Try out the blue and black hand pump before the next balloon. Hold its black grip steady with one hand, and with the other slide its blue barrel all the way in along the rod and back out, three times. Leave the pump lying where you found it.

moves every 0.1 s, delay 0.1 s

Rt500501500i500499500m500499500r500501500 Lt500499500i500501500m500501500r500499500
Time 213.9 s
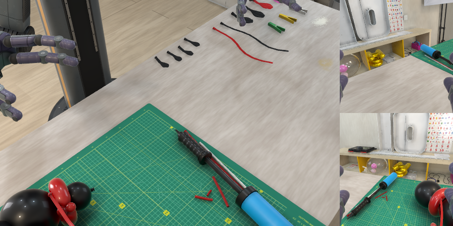C546 R435611380590507457457499410152t522413676i522587676m478587676r478413676e370666495 L572633482526507404404513475151t522588676i522412676m478412676r478588676e510627643

R507502499501501501500t500509500i500491500m500491500r500509500 L497500496502500502500t500491500i500509500m500509500r500491500
R519506496503502504500t500512500i500488500m500488500r500512500 L491501490505500505500t500488500i500512500m500512500r500488500
R532510493506503506500t500510500i500489500m500489500r500511500 L485502483508499509500t500489500i500511500m500511500r500489500
R543513491508505508500t500507499i500490499m500490499r500510499e496499480 L481502476510499511500t500493500i500511500m500511500r500489500
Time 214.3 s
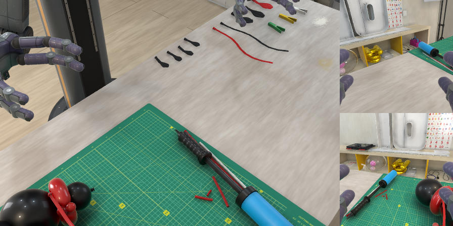C546 R443614378589514456455501411132t522424676i522575676m478575676r478425676e368665493 L569634478525515404403507475132t522575676i522424676m478424676r478575676e516622642

R543514491508505508500t500505500i500489500m500489500r500511500e499499476 L480502476510500511500t500495500i500511500m500511500r500489500
R536512492507504507500t500505500i500489500m500489500r500511500e501499476 L484502481509500510500t500495500i500511500m500511500r500489500e532476487
R531510494506504507500t500507500i500488500m500488500r500512500e503498477 L486502485509499509500t500494500i500511500m500511500r500489500e525485486
R530509494505504506500t500508500i500496500m500496500r500504500e505498476 L486501485508499508500t500493500i500504500m500504500r500496500e521493484
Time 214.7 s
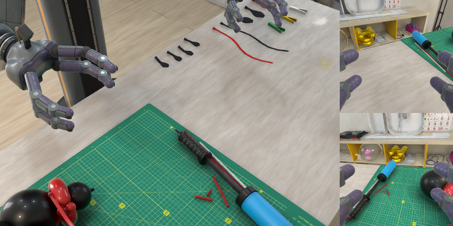C546 R460620374583528452449505414110t522432676i522561676m478561676r478439676e369665482 L561635469523532408403496474111t522568676i522438676m478438676r478562676e530614636

R530509493505504506500t500509500i500496500m500496500r500504500e507499475 L487502485508500508500t500492500i500504500m500504500r500496500e517502482
R530511493506504506500t500509500i500497500m500497500r500503500e510498473 L487502484508500509500t500491500i500504500m500504500r500496500e513512479
R533512493507504507500t500502501i500489500m500489500r500511500e514497472 L485502483509500509500t500497500i500510500m500510500r500490500e510521474
R540513491508504508500t500499500i500498500m500498500r500502500e522496466 L482502479510500510500i500502500m500502500r500498500e508534463
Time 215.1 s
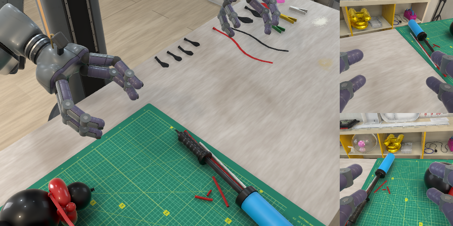C546 R474625370577540450443508418094t522442676i522555676m478555676r478445676e373664471 L555637462519546413405487473095t522558676i522444676m478444676r478556676e536620627

R546516489509505509500t500503500i500493500m500493500r500507500e529494462 L478503475512500513500t500498500e509536452
R549518488509505510500t500503500i500504500m500504500r500496500e535492462 L477504472513500514500t500491499i500511499m500511499r500489499e513528447
R549518488509505510500t500502500e539490465 L478503472513499513500t500497500i500499500m500499500r500501500e514519445
R549518489509506510500e533483460 L478503473512499513500t500501500
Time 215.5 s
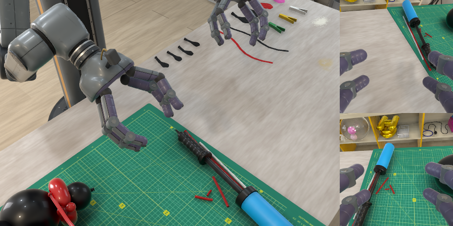C546 R494633365567557451436510424092t522443676i522555676m478555676r478445676e388661455 L545639451509563423409474468084t522553676i522451676m478451676r478549676e540632604

R550518490509506510500e522474452 L478503474512500514500
R549520488509505509500e520467449 L478504474512500514500
R547521486509505509500e524463453 L479505473513499513500
R545522487509505509500e530461460 L479505473512499513500
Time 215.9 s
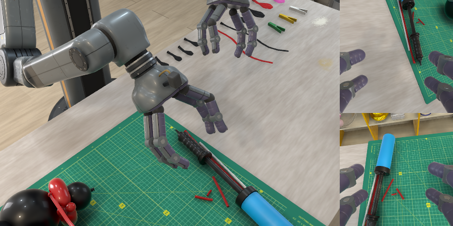C546 R516643360553572455428510432094t522444676i522556676m478556676r478444676e398647434 L534642440495577437416463461093t522556676i522444676m478444676r478556676e543636580

R544522487509505509500e538464470 L479504474512499513500
R544523487509505509500e544465478 L480505475512500513500
R543524487509505508500e549466487 L481506475511500512500
R539524488507504506500e542467491 L481506477510499512500
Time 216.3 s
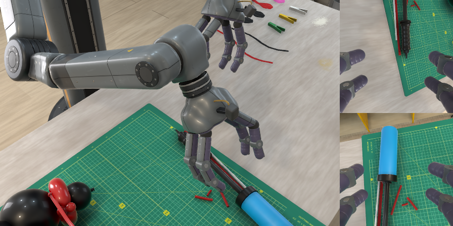C546 R534654353538584462421508440094t522444676i522556676m478556676r478444676e418631423 L525645429480585451424455453093t522556676i522444676m478444676r478556676e542634559

R534525490504502503500e531468491 L482506479509499511500
R523521490502501501500e519475493 L484505482506500506500
R514517492e511484496 L486505485502500502500
R507510496 L492503491
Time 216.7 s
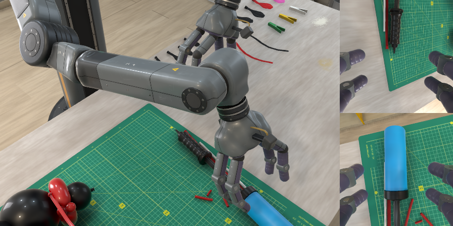C546 R545664349534587464419507442094t522444676i522556676m478556676r478444676e428620420 L517647421471587460429452448093t522556676i522444676m478444676r478556676e538633547

hold
hold
L500500501
R501501500t500503500i500497500m500497500r500503500
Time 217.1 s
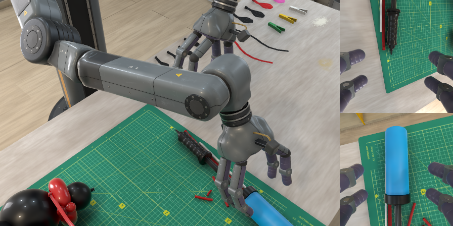C546 R545664348534587464419508442094t522444676i522556676m478556676r478444676e428620420 L516648420471587459429452448093t522556676i522444676m478444676r478556676e538633547

R503508497t500512500i500489500m500489500r500511500e503496499
R507516493i500488500m500488500r500512500e507491499
R509521491t500501500i500497500m500497500r500503500e511489500
R510522491t500511498i500483498m500483498r500517498e514488502
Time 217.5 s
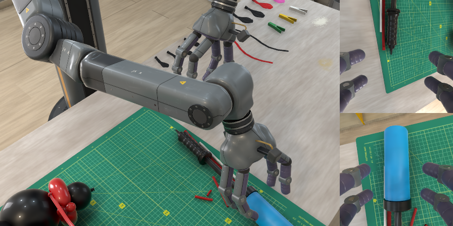C546 R548671346534587465419508442074t522453676i522547676m478547676r478454676e432616420 L516648420471587459429452448093t522556676i522444676m478444676r478556676e538633547

R509522490t500503499i500496499m500496499r500504499
R509521490t500513498i500484497m500484497r500516497
R507517493t500497501i500505501m500505501r500495501
R505512496
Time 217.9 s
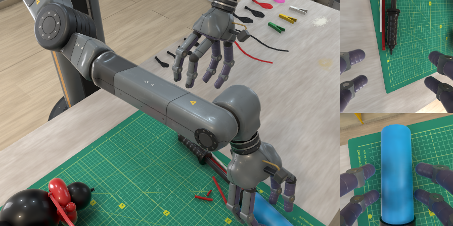C546 R551680342534587465419508442054t522462675i522535674m478535675r478465675e440611423 L516648420471587459429452448093t522556676i522444676m478444676r478556676e538633547

R502506498m500509502
Rm500504500
Rm500501500
Rt500504500i500496500m500496500r500504500
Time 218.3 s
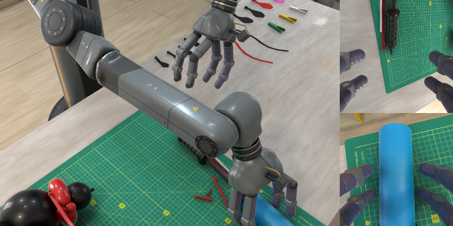C546 R552681341535587464419508442067t522457676i522543676m478544676r478457676e441611424 L516648420471587459429452448093t522556676i522444676m478444676r478556676e538633547

Rt500512500i500488500m500488500r500512500
Rt500512500i500488500m500488500r500512500
Rt500512500i500488500m500487500r500512500
Rt500507498i500491498m500491498r500509498
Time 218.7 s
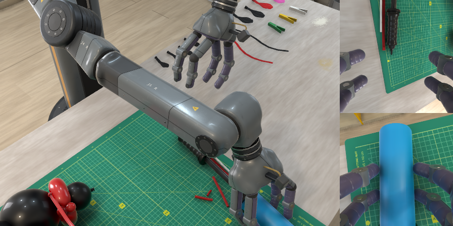C546 R552681341535587464419508442046t522468677i522533677m478533677r478468676e441611424 L516648420471587459429452448093t522556676i522444676m478444676r478556676e538633547

Rt500516494i500477492m500477492r500522492
Rt500525490i500463485m500464485r500535485
Rt500526490i500463484m500464485r500535485
Rt500527489i500461483m500462484r500537484
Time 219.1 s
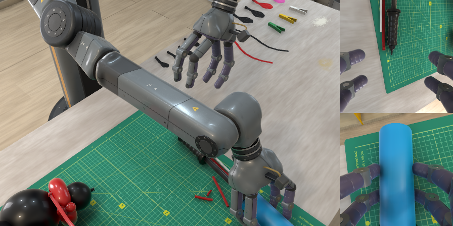C546 R552681341535587464419508442043t522470675i522531676m478531675r478471675e441611424 L517648420471587459429452448093t522556676i522444676m478444676r478556676e538633547

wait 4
R500499501
hold
hold
R494478504504500497500 L492502492t500496500i500503500m500503500r500497500
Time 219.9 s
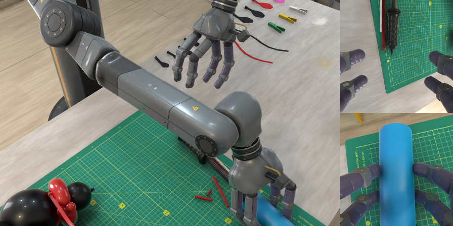C546 R552681341535587464419508442042t522470675i522531675m478531675r478471675e441611424 L516648420471587459429452448093t522556676i522444676m478444676r478556676e538633547

R488460508509500494500 L484504483i500505500m500505500r500495500
R479461514512499492500 L481504481t500487499i500519498m500519498r500481498
R474474519513499492500 L485503485t500497500i500504500m500504500r500496500
R482487514509499495500 L493502492t500501500i500497500m500497500r500503500
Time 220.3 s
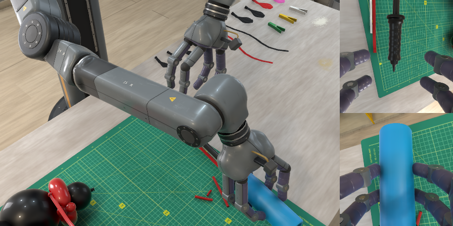C546 R544667348544586477421525444042t522470675i522531675m478531675r478471675e424618418 L510650413471587460429452448071t522547676i522456675m478456675r478544675e535633540

hold
R501499502 L501500501
hold
hold
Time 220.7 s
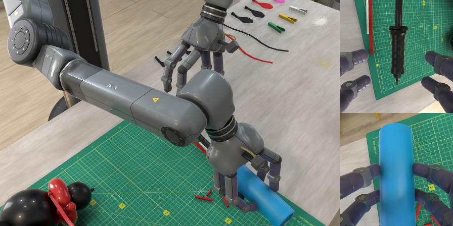C546 R544666349546586479422528444042t522470675i522531675m478531675r478471675e422619417 L509650413471587459429452448082t522551676i522449676m478449676r478551676e534633540

hold
R499499500501500501500
hold
R500499500 L500499500
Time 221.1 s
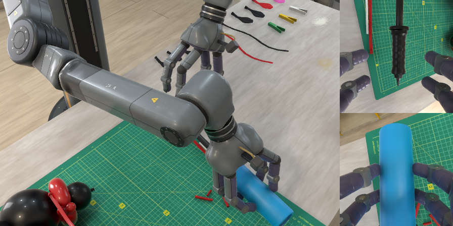C546 R543666349546587480422528444042t522470675i522531675m478531675r478471675e422619417 L509650413471587459429452448082t522551676i522449676m478449676r478551676e534633540

L499499500
hold
hold
L496506496t500492500i500508500m500508500r500492500
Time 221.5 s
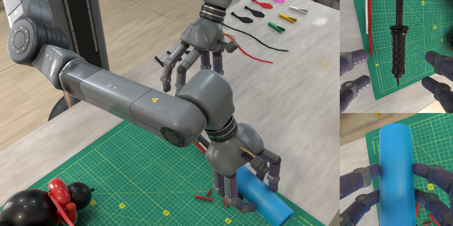C546 R543666349546587480422528444042t522470675i522531675m478531675r478471675e422619417 L509649412471587459429452448082t522551676i522449676m478449676r478551676e534633540

L491513492500499500500t500488500i500512500m500512500r500488500
L490517490t500488500i500512500m500512500r500488500
L491518490t500489500i500512500m500512500r500488500
L492520490t500493499i500510499m500510499r500490499
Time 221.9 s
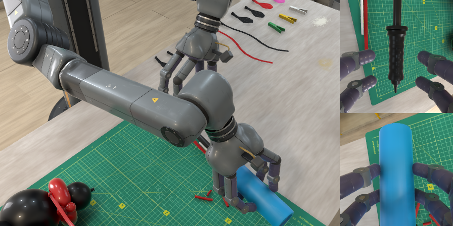C546 R543666349546587480422528444042t522470675i522531675m478531675r478471675e422619417 L505656408471587459430452447055t522537676i522462676m478462676r478538676e531635537

L493520491t500498500i500502500m500502500r500498500
L495515493500499500500t500495499i500506499m500506499r500493499
L497509496t500487497i500518495m500518495r500482495
L498504498t500497499i500506499m500506499r500495499
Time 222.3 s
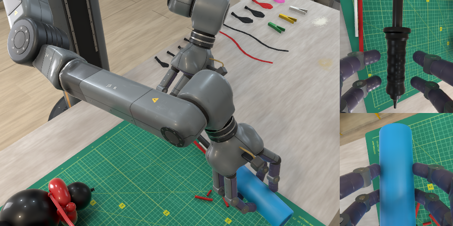C546 R543666349546587480422528444042t522470675i522531675m478531675r478471675e422619417 L503663405472587460430452447035t522528674i522473674m478473674r478526674e529636536

Lt500505502i500494502m500494502r500506502
Lt500508502m500489503r500511503
Lt500498501i500501502m500501502r500499502
Lt500488500i500511500m500511500r500489500
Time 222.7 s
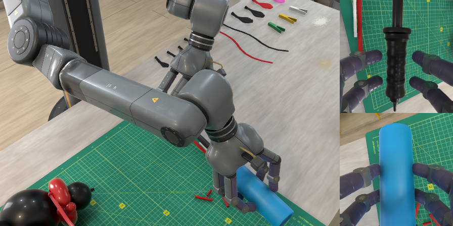C546 R543666349546587480422528444042t522470675i522531675m478531675r478471675e422619417 L503664405472587459430452447042t522531676i522469676m478469676r478531676e529636536

Li500512500m500513500r500487500
Lt500499500i500502499m500503499r500497499
Lt500493497i500513495m500512495r500488495
Lt500482492i500527488m500527488r500473488
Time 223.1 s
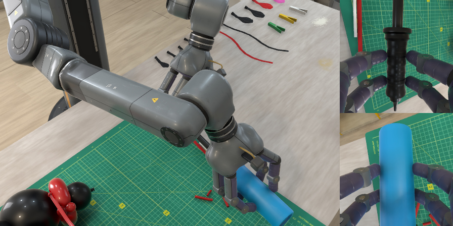C546 R543666349546587480422528444042t522470675i522531675m478531675r478471675e422619417 L503664405472587459430452447026t522523676i522478675m478478675r478523676e529636536

Lt500473487i500539480m500538480r500461480
Lt500474488i500538481m500537482
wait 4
L501500501
hold
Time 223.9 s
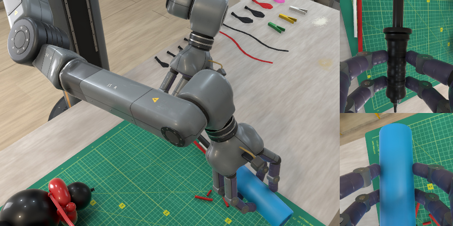C546 R543666349545587480422528444042t522470675i522531675m478531675r478471675e422619417 L503664405472587459430452447022t522521675i522479675m478479675r478521675e529636536

hold
hold
R493499508
R485499519
R476499532e463521500 L500499500
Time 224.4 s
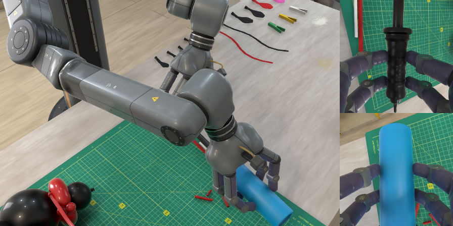C546 R541666351545587480422528444042t522470675i522531675m478531675r478471675e417621417 L503664405472587459430452447022t522521675i522479675m478479675r478521675e529637536

R470498540e456521501
R468498543e454516502
R470498540
R477499531
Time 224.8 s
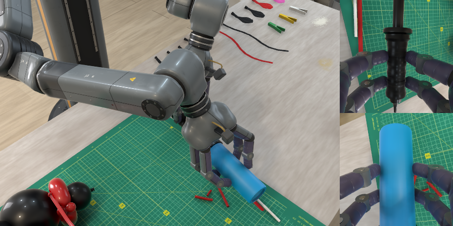C546 R529665368546586479422528444042t522470675i522531675m478530675r478471675e398628418 L503664405472587459430452447022t522521675i522479675m478479675r478521675e529636536

R486499520502499500500
R493499510
R499499502
R507500494
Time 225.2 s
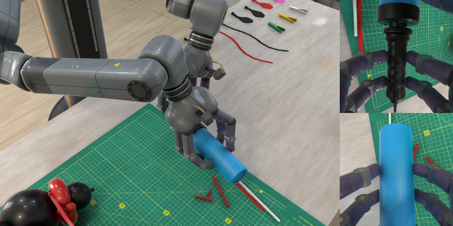C546 R523665375546586480422528444042t522470675i522531675m478530675r478471675e393629418 L502664405472587459430452447022t522521675i522479675m478479675r478521675e529637536

R515500482
R524500467
R530501459
R532500458
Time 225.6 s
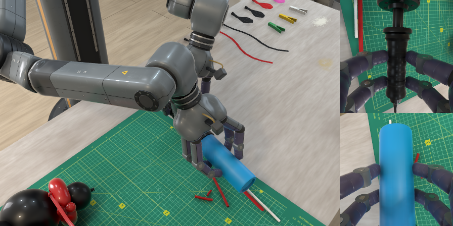C546 R531666365546587481422529444042t522470675i522531675m478530675r478471675e406626417 L503664405472587459430452447022t522521675i522479675m478479675r478521675e529636536

R530500460e546485503
R523499470e536486504
R515500481
R507499489
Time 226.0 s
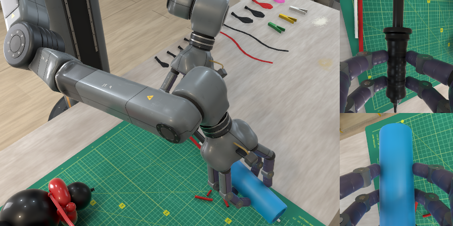C546 R542666350546587481422529444042t522470675i522531675m478530675r478471675e423619418 L503664405472587459430452447022t522521675i522479675m478479675r478521675e529636536

R501499498499500499500
R493498509
R484499520
R475499533
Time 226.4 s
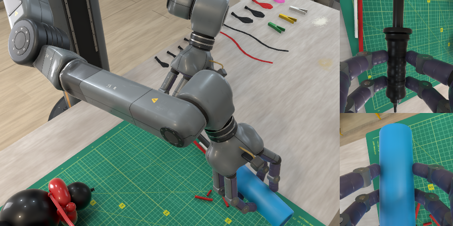C546 R541666351546586480422528444042t522470675i522531675m478530675r478471675e417622417 L503664405472587459430452447022t522521675i522479675m478479675r478521675e529636536

R469498541
R467498544e455516501
R470498541e461512503
R478499531
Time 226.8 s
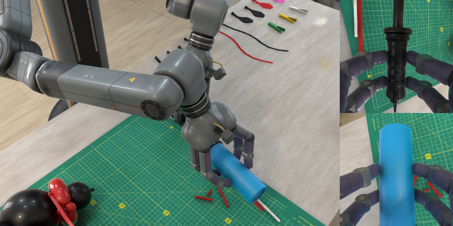C546 R529665368546586479422528444042t522470675i522531675m478530675r478471675e398629418 L503664405472587459430452447022t522521675i522479675m478479675r478521675e529636536

R485499520
R492500511
R498500502
R507500494t500527490i500460482m500462483r500536485
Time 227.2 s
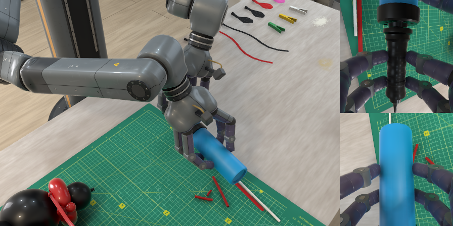C546 R523665375546586479422529444042t522470675i522531675m478530675r478471675e393629418 L502664406472587459430452447022t522521675i522479675m478479675r478521675e529637536

R515500482
R524500467
R531501459
R532500457
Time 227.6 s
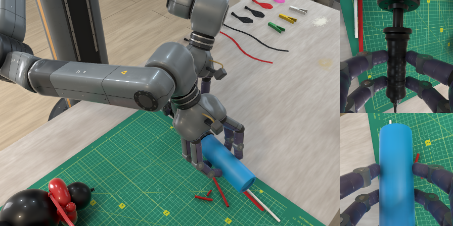C546 R531666365546587481422529444042t522470675i522531675m478530675r478471675e406626417 L503664405472587459430452447022t522521675i522479675m478479675r478521675e529636536

R530500460
R523499470
R515499481
R507499490
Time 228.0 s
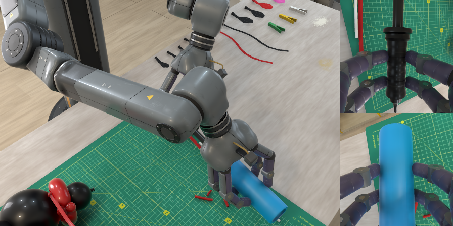C546 R542666350546587481422529444042t522469675i522531675m478530675r478471675e422618417 L503664405472587459430452447022t522521675i522479675m478479675r478521675e529636536

R501499498
R492499509e488510500
R484499520e475517500
R475498533e463520499
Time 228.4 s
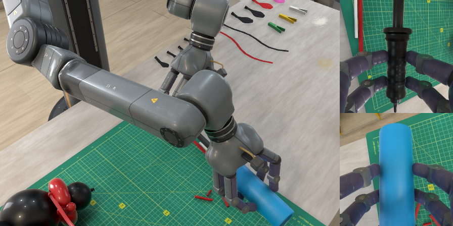C546 R541666351546586480422529444042t522469675i522531675m478530675r478471675e417622417 L503664405472587459430452447022t522521675i522479675m478479675r478521675e529637536

R469497541e455519500
R467499544
R470499541
R478499531
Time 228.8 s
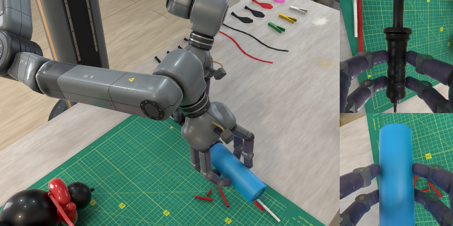C546 R528665368547586479422528444042t522469675i522531675m478530675r478470675e397629418 L503664405472587459430452447022t522521675i522479675m478479675r478521675e529637536

R486499520
R493499510
R498499502
R506500494
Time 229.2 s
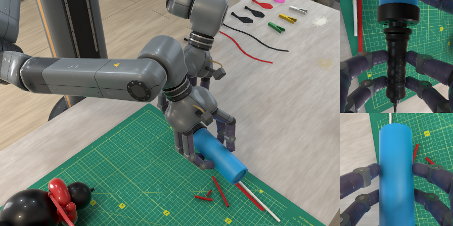C546 R523665375547586479422529444042t522469675i522531675m478530675r478470675e392629418 L502664406472587459430452447022t522521675i522479675m478479675r478521675e529637536

R515500482i501461483m501463484
R525500467
R531501459
R532501457e548488501
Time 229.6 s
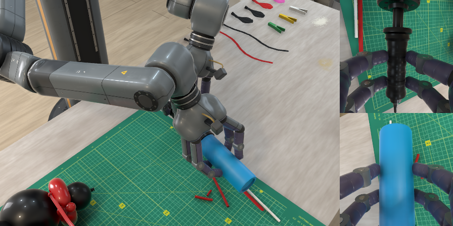C546 R531666365546587481422529444042t522469675i522531675m478530675r478470675e406626417 L503664405472587459430452447022t522521675i522479675m478479675r478521675e529636536

R531500459
R524499469
R515498480
hold
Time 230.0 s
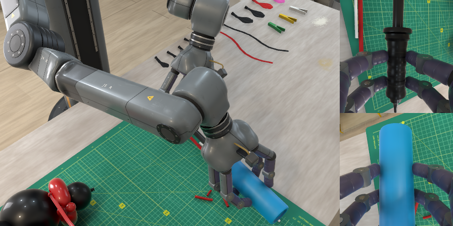C546 R543666350546587481423529444042t522469675i522531675m478530675r478470675e423619417 L503664405472587459430452447022t522521675i522479675m478479675r478521675e529636536

R499499500
hold
hold
hold
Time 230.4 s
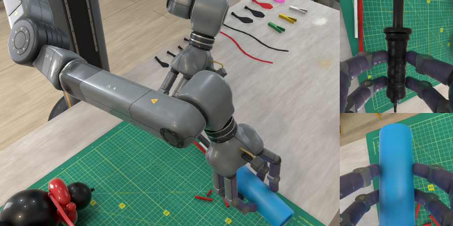C546 R543666349546586480422529444042t522469675i522531675m478530675r478470675e422619417 L503664405472587459430452447022t522521675i522479675m478479675r478521675e529636536

Lt500481492i500528488m500528488r500471487
Lt500493498i500510497m500510497r500489497
Lt500501500i500499500m500499500r500501500
Lt500502500i500498500m500498500r500502500
Lt500503500i500497500m500498500r500503500
Lt500503500i500497500m500497500r500503500
Lt500505500i500494500m500494500r500505500
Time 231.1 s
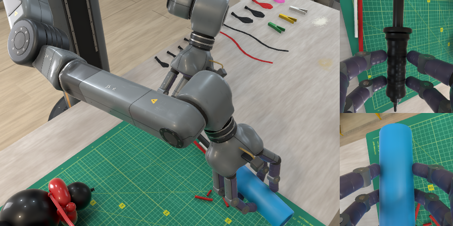C546 R543666349547586480423529444042t522469675i522531675m478530675r478471675e422619417 L503664405472587459430452447029t522525675i522476675m478476676r478525676e529637536

hold
R500499501501500501500 Lr500503500
hold
L501498501t500505500i500495500m500495500r500505500
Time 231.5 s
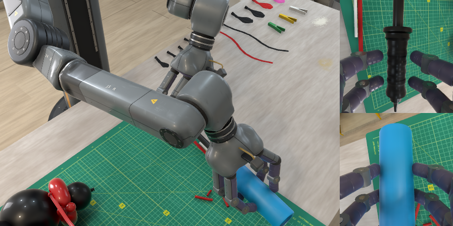C546 R543666349546587480422529444042t522469675i522531675m478530675r478470675e423619417 L503664405472587459430452447039t522529675i522471675m478471676r478529676e529637536

R499500500 L504487506t500510500i500490500m500490500r500510500e507495504
L508475512
L512463518
L514457521
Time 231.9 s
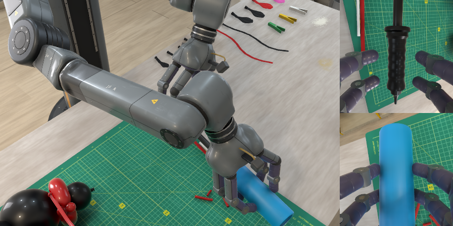C546 R543666349546587481422529444042t522469675i522531675m478530675r478471675e423619417 L505656409472587459430452447057t522538675i522462675m478462676r478538676e532634538

L514458520t500500501
L511466516
L506481509
L501494503
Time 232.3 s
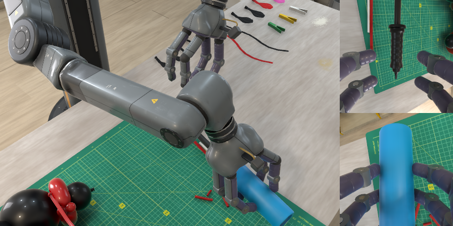C546 R543666349546587481422529444042t522469675i522531675m478530675r478471675e423619417 L511640416472587458430452447059t522539676i522461675m478461676r478539676e536631540

hold
hold
R511506491495501504500 Lt500504499i500496500m500496500r500504500
R522514483490501507500 Lt500509499i500492500m500492500r500508500
